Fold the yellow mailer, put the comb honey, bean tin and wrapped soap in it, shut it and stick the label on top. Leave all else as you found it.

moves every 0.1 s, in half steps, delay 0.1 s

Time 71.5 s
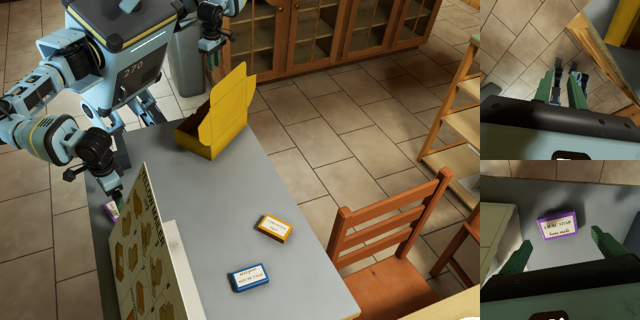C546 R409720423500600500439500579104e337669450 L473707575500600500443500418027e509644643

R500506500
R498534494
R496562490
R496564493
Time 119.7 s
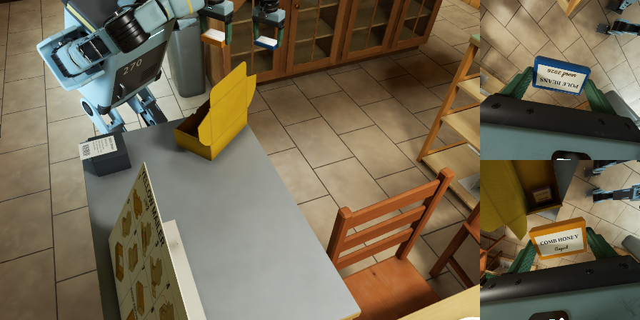C546 R480660546500600500416500554084e422629501 L524689588500600500416500554090e508653661

R496538471
R491576444
R489592430
R490588431500498500500
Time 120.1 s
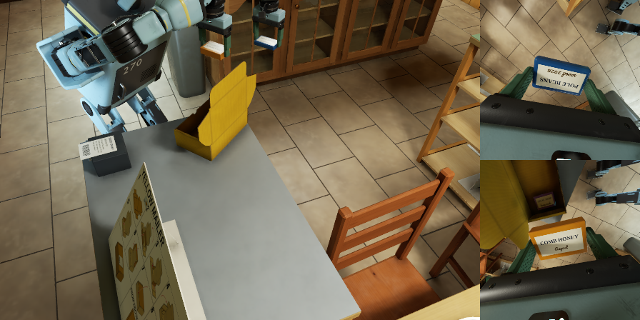C546 R479668540500600500416500554084e421634494 L524689589500600500416500554090e508653662

R490588434
R488588436500498500500
R490588434
R490588434e470546451
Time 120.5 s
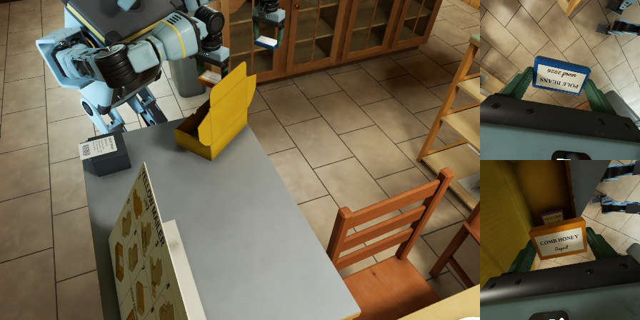C546 R476691524500600500415500553084e416645480 L524689588500600500416500554090e508653661

R491588439e470542457
R492582448500498500500
R496548471
R498518491
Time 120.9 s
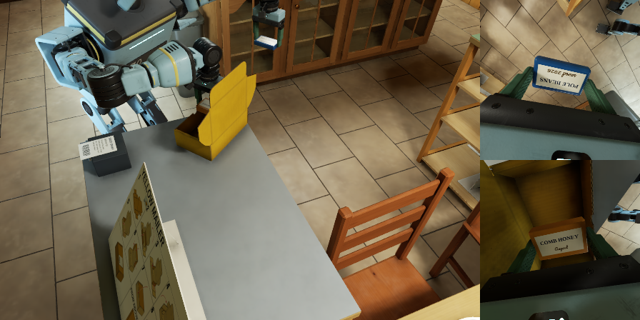C546 R475707512500600500415500552084e410654471 L524688588500600500416500554090e508653661

hold
hold
hold
hold
R500532497
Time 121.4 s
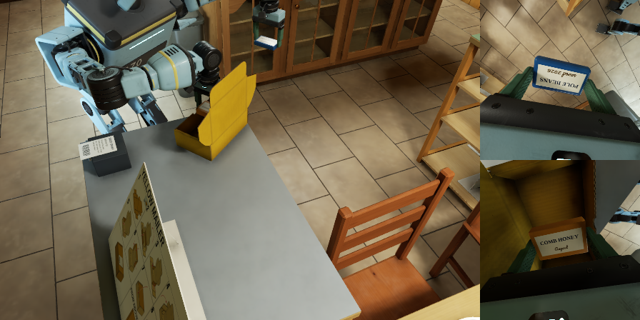C546 R475709511500600500415500552084e410656470 L524689588500600500416500554090e508653661

R500566497
R500584497
R499580499
R497568500
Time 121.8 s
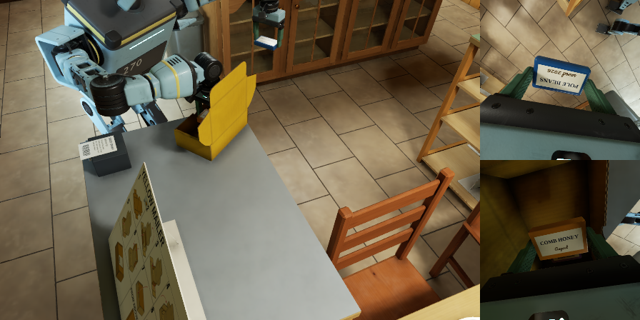C546 R475719511500600500414500552084e410662469 L524689588500600500416500554090e508653661

R500546500
R500524500
hold
hold
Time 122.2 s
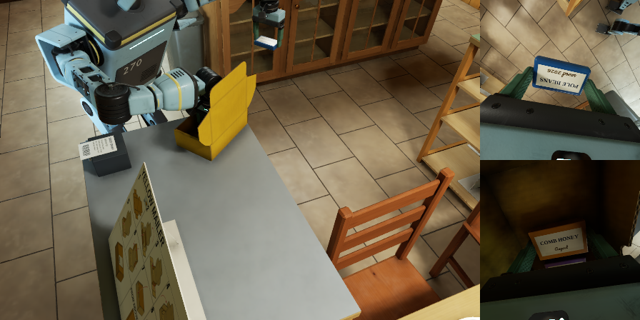C546 R475732510500600500415500552084e411668469 L524689588500600500416500554090e508653661

R500500500500500500509 L474508462
R500492500 L448516420
R500456500e499470501 L437520401
R499416499 L438520403e509484417
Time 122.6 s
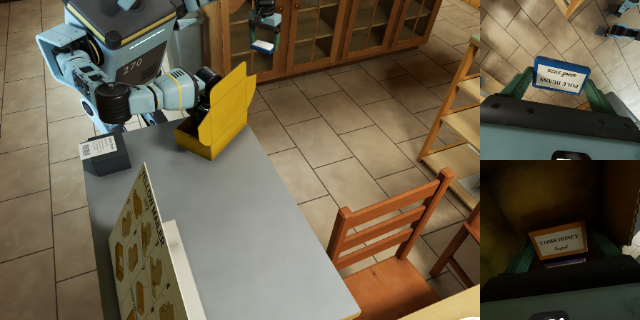C546 R475732511500600499415500552093e411668469 L519690580500600500416500554090e510653655

R497398500 L439520407
R489404496500494500500 L438518408
R464432486500474500500 L438520406500498500500
R435464475500456500500 L439520404e490494404
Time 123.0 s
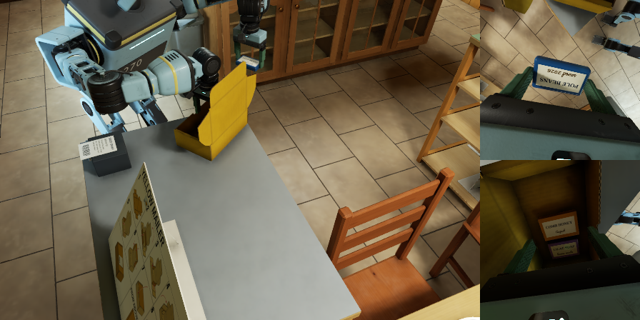C546 R473712510500600500414500551093e409657469 L505695560500600500416500554090e511650636

R411486466501442501500 L438520406e483492405
R402494464501434501500 L438518406
R397498463500432500500 L439520407
R397498463500432500500e400512460 L439520407
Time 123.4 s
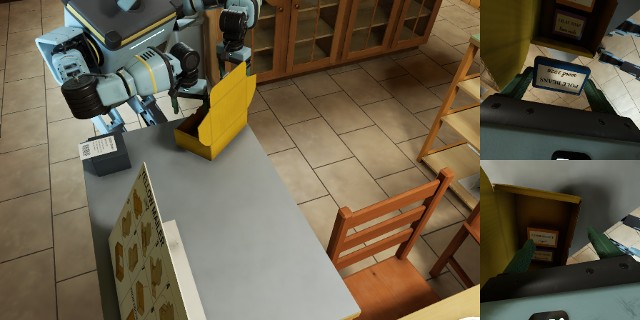C546 R456707504500600500401500512093e393656460 L491699539500600501415500553090e508650614

R397500463501432501500e397508468 L438520406497498500500
R399500464501432501500 L438520406
R399498464501432501500 L439520407e442506407
R397498463501432501500 L440522409
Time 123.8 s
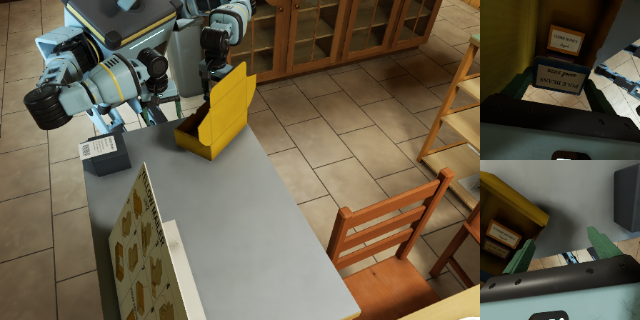C546 R434707496501600500408501461093e370659452 L478704519500600500415500552090e499652593

R397498463501432501500 L446524415
R406500466501436501500 L452528428
R443500481499460501500 L471518459
R482500495 L492506485
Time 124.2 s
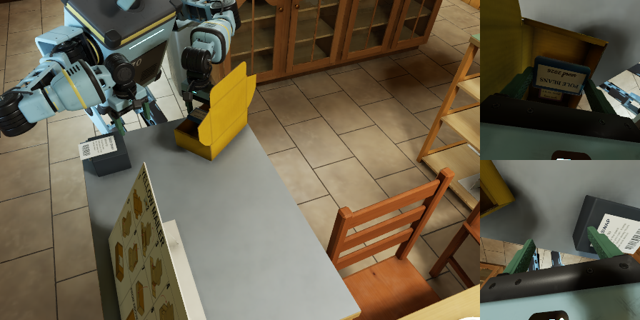C546 R412706488501600501438501422093e345664452 L466709500500600500415500552090e485656575

hold
hold
hold
hold
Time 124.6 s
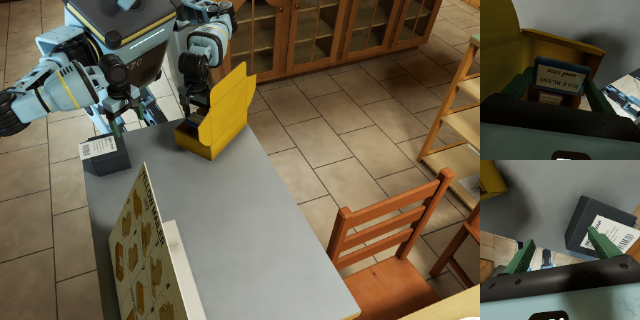C546 R410706487500600500443500418093e342664452 L465710498500600500415500552090e483656574

R499498499
hold
hold
hold
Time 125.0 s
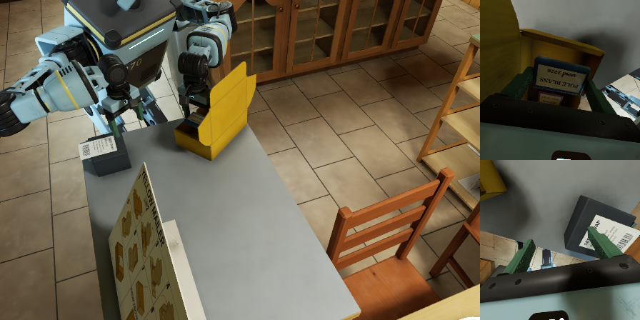C546 R409706487500600500442500418093e342664452 L465710498500600500415500552090e483656574

L500532497
L500568494e502530496
L500586497
L501582499
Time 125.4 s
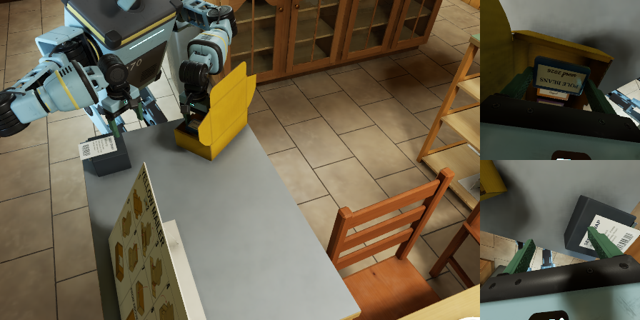C546 R409706487500600500442500418093e342664452 L465720498500600500415500552090e483660573

L500566500
L500548500
L500524500
hold
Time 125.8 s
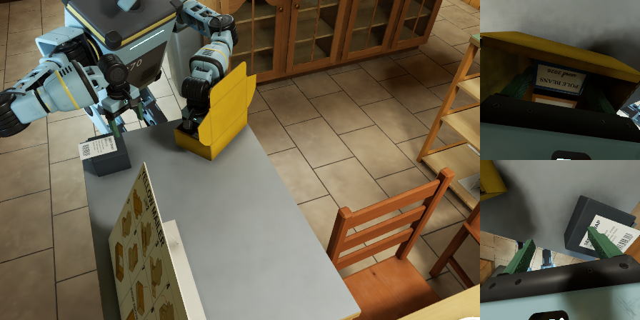C546 R409706487500600500442500418093e342665452 L465732498500600500415500553090e484668572

hold
R524500506503526492500 L500502500500500500510
R549500510504550483460e520494498 L500494500500500500509
R559500512504560480460e528490499 L500458500
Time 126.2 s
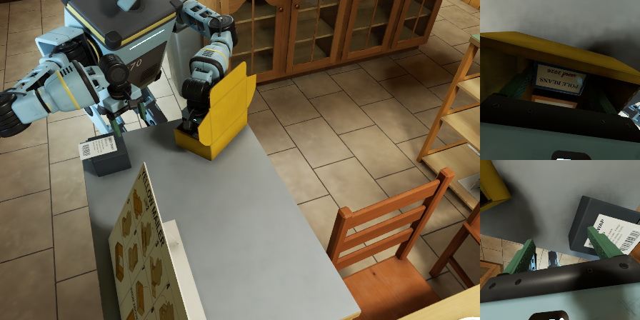C546 R413706488504600501432504427093e343665452 L465733498500600500415500553099e484669572

R560498511504562480460e531492496 L500418500
R557498511504562480460e536494495 L500400503
R557498511504560480460e537494497 L502400506499500499500
R557496511504560480460e540494497 L514406525495500491500
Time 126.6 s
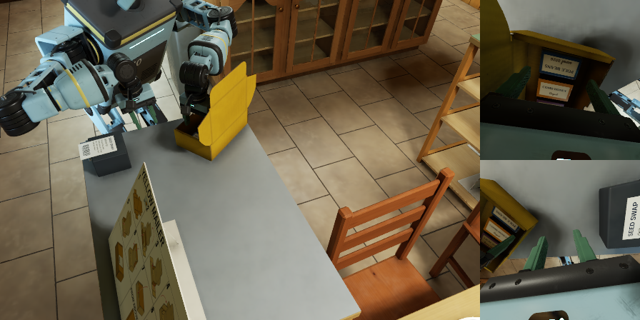C546 R426706490518598498408517464038e350663451 L465716498500600500415500553099e484661573

R559496509504562480469e546494497 L527414546491500484500
R557496511503562479500e548492500 L537420563487498479500
R556496509503560479500e552490502 L541422570484500476460
R555498508504560480500e558490505 L543422569486500475460
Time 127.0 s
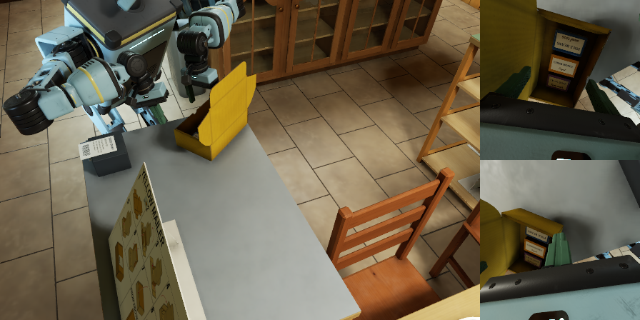C546 R438705492531595490405531509000e360661451 L471697509513599491416516551099e490647583

R553502506503560482500 L542420559487500477460
R541522504502548485500 L543414537491500484460e508450554
R527540503502532490500 L544410517494500490460e494452535
R511532501502516493500 L543406494498500494460
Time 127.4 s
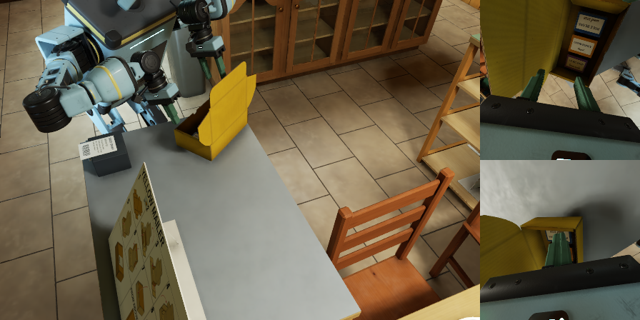C546 R449708494536591479420541544000e372661452 L481679519527595482419533549046e496635599

R503512500500504497500 L547406477500500497462
L557432465
L565462461
L546486473
